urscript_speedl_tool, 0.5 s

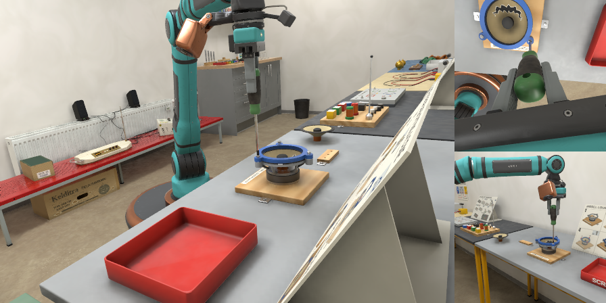R 51 88 759, 1 100 0, -25 0 -97, 31. Camera 346, -2 30 95, 100 8 0

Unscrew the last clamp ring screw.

speedl(in_tool([0.002, 0.003, 0.000, 0.00, -0.01, -2.02]), a=5)
rq_move(205)
